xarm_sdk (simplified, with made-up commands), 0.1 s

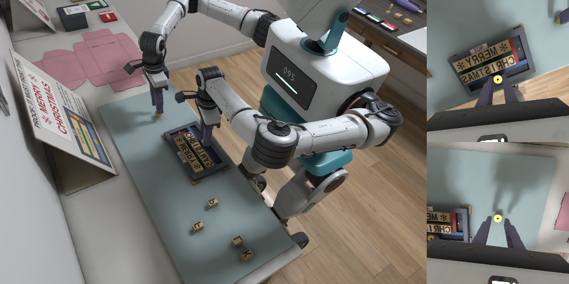R 446 -296 864, 0 0 -100, -2 -100 0, 38. L 353 -88 852, 0 0 -100, -19 -98 1, 23. Base. Camera 692 503 1626, -35 -56 -75, -88 47 7
right.set_servo_cartesian([445.5, -296.2, 863.8, 180.0, -0.1, -1.2])
right.set_gripper_position(250)
left.set_servo_cartesian([353.5, -88.4, 852.3, 179.7, 0.1, -11.0])
left.set_gripper_position(156)
base.move(0.0, 0.0, 0.0)

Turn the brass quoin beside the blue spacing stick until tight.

right.set_servo_cartesian([445.5, -296.4, 863.9, 180.0, -0.1, -1.2])
left.set_servo_cartesian([353.5, -88.3, 853.2, 179.7, 0.1, -37.5])
left.set_gripper_position(249)
